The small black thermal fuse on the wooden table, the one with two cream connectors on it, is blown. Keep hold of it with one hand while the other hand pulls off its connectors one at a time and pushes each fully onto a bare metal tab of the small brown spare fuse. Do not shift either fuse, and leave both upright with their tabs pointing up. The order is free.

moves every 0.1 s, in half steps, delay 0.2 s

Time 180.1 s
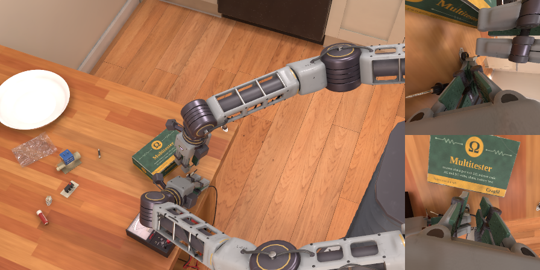C554 R486841472485598510575505565027e588778502 L494852459548556568526417550000e537778362

hold
hold
hold
R499492502
R500482506
R505470517
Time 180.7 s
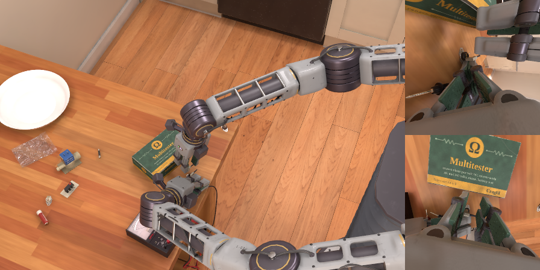C554 R486842472485598510575505565027e588778502 L494852459548556568526417550000e537778362

R514468533500502500500
R530478556498506499500
R546492574498508499500
R553500584498508499500
R556502588497508497500
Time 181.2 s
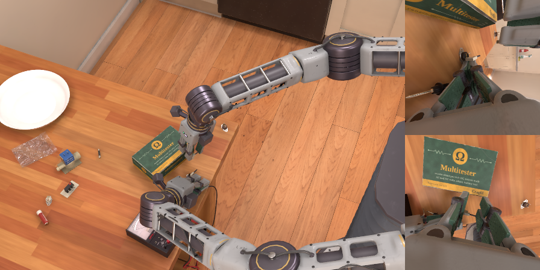C554 R491835480484598510577506563027e591777512 L494852459548556568526417550000e537778362

R556504588499510496500
R554504588499510496500
R549502579499508496500
R545502572498508499500
R536506556499506498500
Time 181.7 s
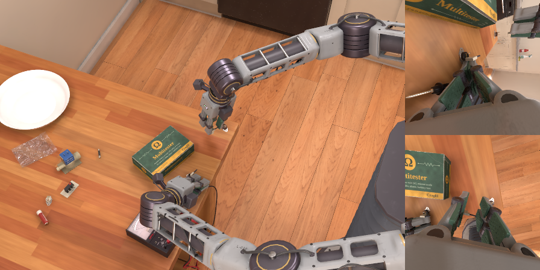C554 R505835502486598510582506557027e604781535 L494852459548556568526417550000e537778362

R525510542499504498500
R514514525
R507520515499502498500
R500520508
R499514502
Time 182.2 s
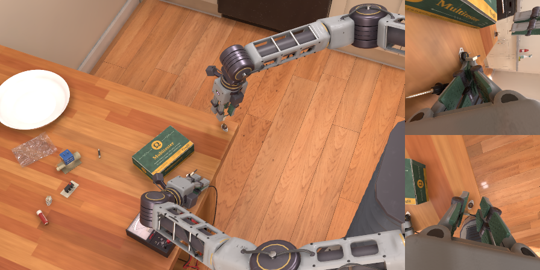C554 R513837514487599510584506554027e613782545 L494852459548556568526417550000e537778362

R498508501
hold
hold
hold
hold
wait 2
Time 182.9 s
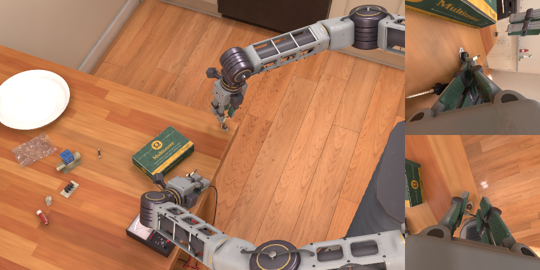C554 R513840514487599510584505553027e614784545 L494852459548556568526417550000e537778362

R498500499
hold
hold
hold
R501504504501502502500
R504506505502504501500
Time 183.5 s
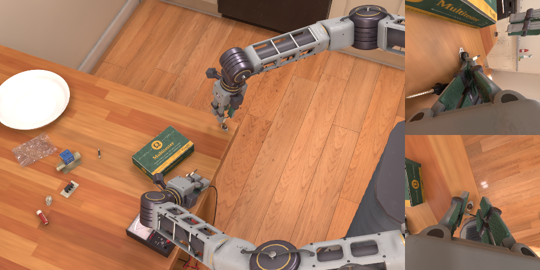C554 R513840514487599510584505553027e613783545 L494852459548556568526417550000e537778362

R506510505502506499500
R503510503502504499500
R503510503502502499500
R500508500
R499508498
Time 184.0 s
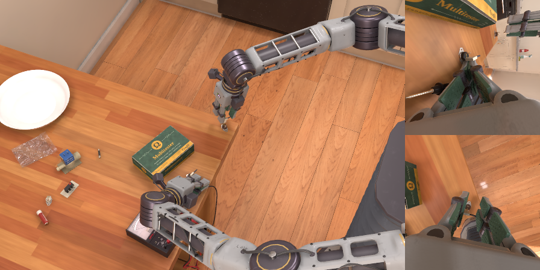C554 R514841515487598512586505551027e614784545 L494852459548556568526417550000e537778362

R499506498
hold
hold
hold
hold
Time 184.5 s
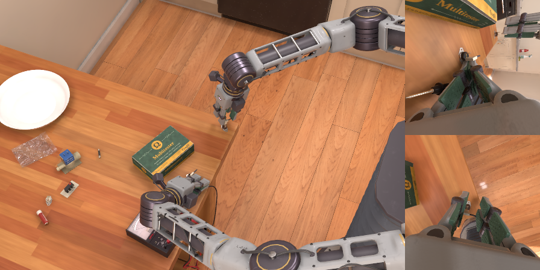C554 R515843514487598512586505550027e615785545 L494852459548556568526417550000e537778362

hold
hold
hold
hold
hold
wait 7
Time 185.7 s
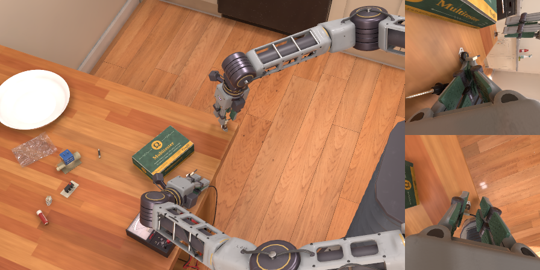C554 R515843514487598512586505550027e615785545 L494852459548556568526417550000e537778362

R499502502
hold
R499504504
R499504502
R498506501
hold
R499504498
R499504498
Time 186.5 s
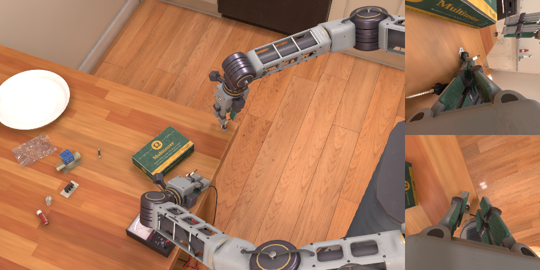C554 R515844515487598512586505550027e615785545 L494852459548556568526417550000e537778362

R500506500
R500506500
hold
R498506501
R498508501
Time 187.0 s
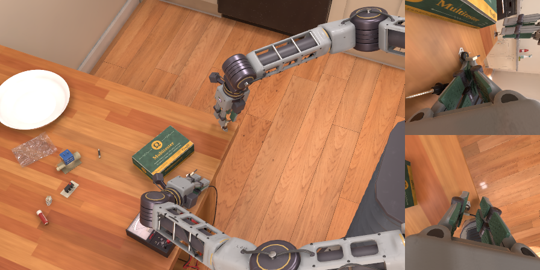C554 R515845514487598512586505550027e615786545 L494852459548556568526417550000e537778362

R498510501
R498500501
hold
hold
hold
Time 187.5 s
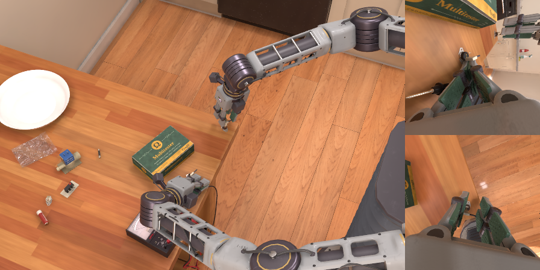C554 R515845514487598512586505550027e615786545 L494852459548556568526417550000e537778362

hold
hold
hold
hold
hold
hold
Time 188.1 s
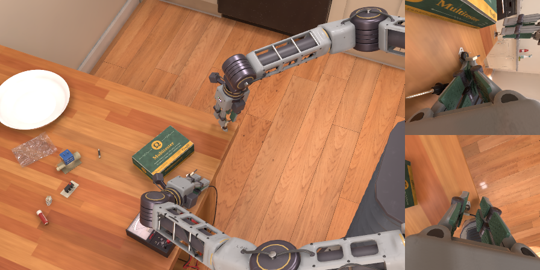C554 R515845514487598512586505550027e615785545 L494852459548556568526417550000e537778362

hold
hold
hold
hold
hold
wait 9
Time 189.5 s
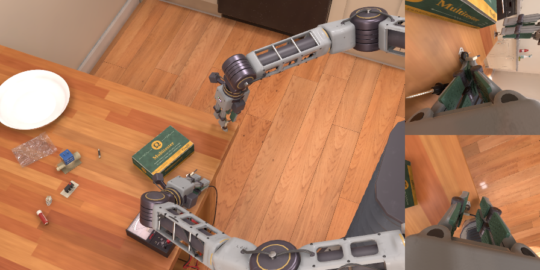C554 R515845514487598512586505550027e615785545 L494852459548556568526417550000e537778362

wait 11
R499504502
R501510502
R501514502
R501518502
R501524502 L506546498
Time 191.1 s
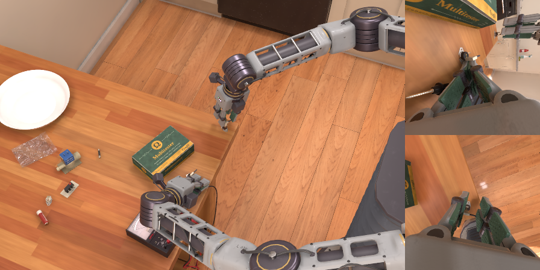C554 R515845514487598512586505551027e615786545 L494852459548556568526417550000e537778362

R501528502
R501532502
R501536502
R501540502
hold
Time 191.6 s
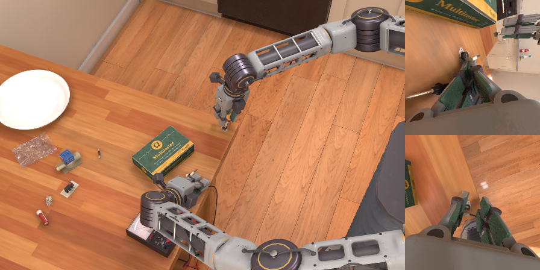C554 R515845514487598511586506551027e615786545 L494852459547556568526417550000e537778363

hold
L506548498
hold
hold
R500516500
R501512502
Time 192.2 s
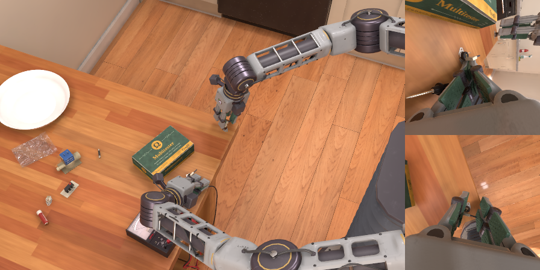C554 R515847514486598511586506550027e615787545 L494852459548556568526417550000e537778362

R501508502
R501504502
hold
hold
hold
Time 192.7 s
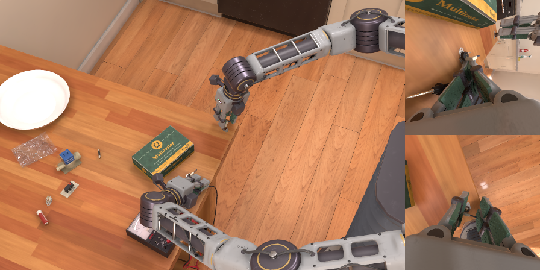C554 R515847514487598512586505550027e615787545 L494852459548556568526417550000e537778362

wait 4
R499502502
R499498502
R499496502
R498494501
R498496501
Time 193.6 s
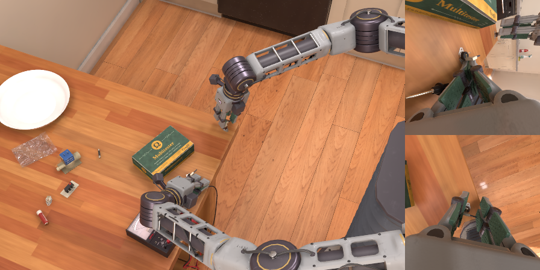C554 R515847514487598512586505550027e615786545 L494852459548556568526417550000e537778362

hold
hold
hold
hold
hold
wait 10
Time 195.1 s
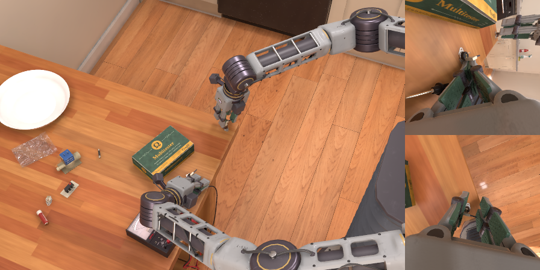C554 R515846514487598512586505550027e615786545 L494852459548556568526417550000e537778362

hold
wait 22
R498502501505500503500
R499502498508500506500
R499504498511500507500
R499504498512500505500
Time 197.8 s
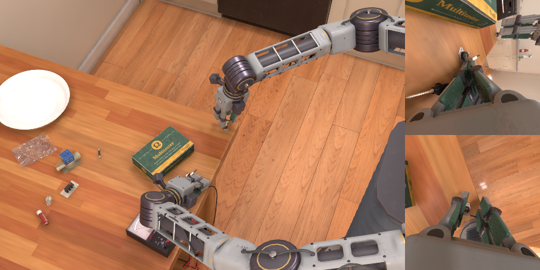C554 R515846514487598513586505550027e615786545 L494852459548556568526417550000e537778362

R499502498514500506500
R498500499515500508500
R499500498512500507500
R500500500510498505500
R500500500507498504500
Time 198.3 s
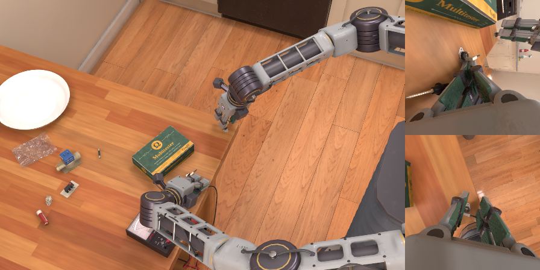C554 R515846513480595525586505551027e615786545 L494852459548556568526417550000e537778362

R498500501507500502500
hold
hold
hold
hold
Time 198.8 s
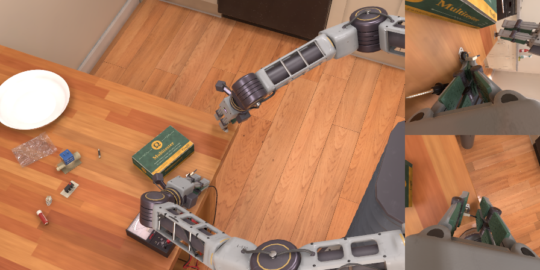C554 R515846513477592531585504552027e615786545 L494852459548556568526417550000e537778362

hold
hold
R499502502
hold
hold
R498502501500500500500
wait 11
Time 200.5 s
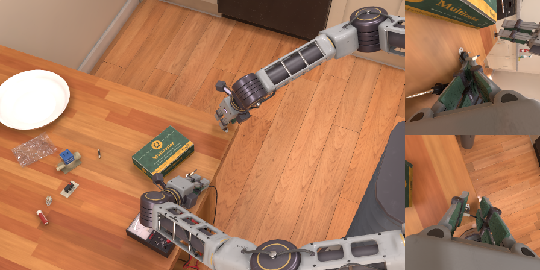C554 R515846513477592531585504552027e615786545 L494852459548556568526417550000e537778362

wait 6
R499506502
R499508502
R499512502
R499516502
R499518502
R499520502
R499522502
R499522502
hold
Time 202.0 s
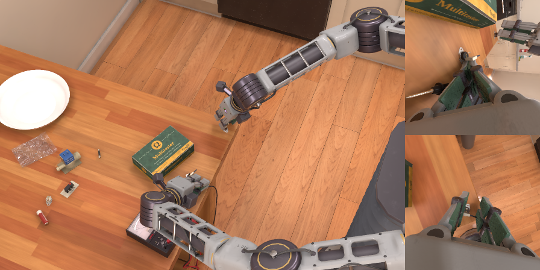C554 R515847513476592531585505552027e615786545 L494852459548556568526417550000e537778363

hold
hold
hold
hold
hold
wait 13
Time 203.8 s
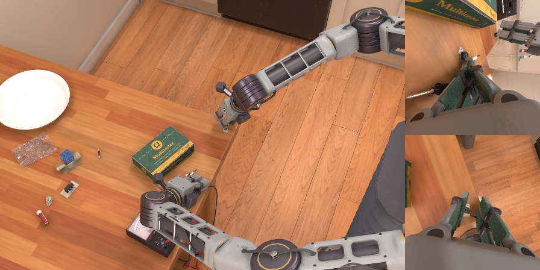C554 R515847513476592531585505552027e615787545 L494852459548556568526417550000e537778362

hold
R499516502
hold
hold
hold
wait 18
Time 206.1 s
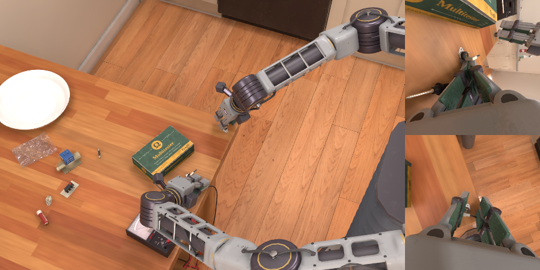C554 R515847513476592531585505552027e615787545 L494852459548556568526417550000e537778362

hold
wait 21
R499518502
R499520502
R501522502
R501524502
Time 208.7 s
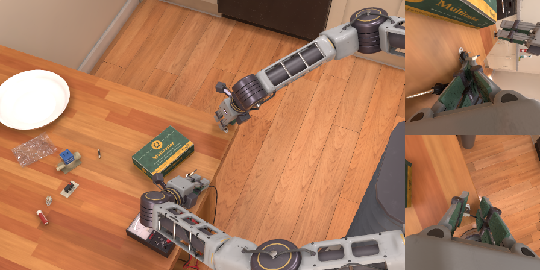C554 R515848513476592531585505552027e615787545 L494852459548556568526417550000e537778362

hold
hold
hold
hold
hold
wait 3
